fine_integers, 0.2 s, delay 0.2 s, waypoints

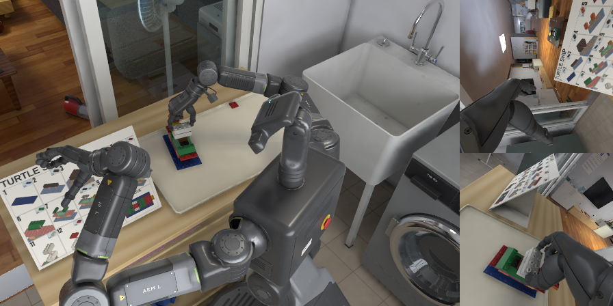R 537 -176 144, 0 -1 -100, 51 86 -1, 38, tips 15 11 124, 15 83 125, 7 45 64, -10 43 56, -22 42 51. L 424 371 412, 37 69 -63, -92 36 -15, 96, tips 15 12 123, 21 -106 124, 4 -106 125, -13 -107 122, -28 -104 102. Base. Camera -268 670 1201, 40 -57 -72, -80 -60 4
53666,-17622,14441,8276,30272,-116,3761,1469,1137,12427,1508,8298,12525,656,4497,6351,-1004,4252,5596,-2187,4179,5118,42359,37129,41215,-13620,18405,4711,9600,1507,1203,12307,2108,-10567,12423,401,-10620,12530,-1251,-10690,12154,-2811,-10437,10222,0,0,0

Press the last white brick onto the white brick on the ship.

53427,-17764,12588,8267,30345,-246,2269,1800,5095,11340,1944,4296,11435,656,4496,6242,-1007,4339,5597,-2120,4082,5185,42412,37114,41199,-13625,18402,4694,9600,1507,1203,12307,2108,-10567,12423,401,-10620,12530,-1251,-10690,12154,-2811,-10437,10222,-7,-8,-2
